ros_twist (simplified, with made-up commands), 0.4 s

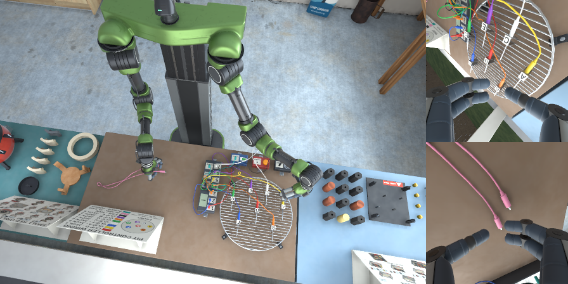R 399 -105 900, -19 18 -97, -95 21 22, 22, tips 0 -20 129, 12 19 131, -12 19 131. L 496 591 1048, 34 -50 -79, -24 77 -59, 22, tips 0 20 129, 12 -19 131, -12 -19 130. Base. Camera 838 286 2389, -40 -6 -91, -14 99 0

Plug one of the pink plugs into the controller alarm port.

right_twist: {linear: {x: -0.012, y: 0.015, z: -0.004}, angular: {x: -0.17, y: -0.06, z: 0.38}}
right_gripper: {position: 0.023}
right_thumb: {thumb_x: 0.000, thumb_y: 0.000, thumb_z: 0.000}
right_index: {index_x: 0.000, index_y: 0.000, index_z: 0.000}
right_middle: {middle_x: 0.000, middle_y: 0.000, middle_z: 0.000}
left_twist: {linear: {x: 0.000, y: 0.000, z: 0.000}, angular: {x: 0.00, y: 0.00, z: 0.00}}
left_gripper: {position: 0.022}
left_thumb: {thumb_x: 0.000, thumb_y: 0.000, thumb_z: 0.000}
left_index: {index_x: 0.000, index_y: 0.000, index_z: 0.000}
left_middle: {middle_x: 0.000, middle_y: 0.000, middle_z: 0.000}
cmd_vel: {linear: {x: 0.000, y: 0.000}, angular: {z: 0.000}}
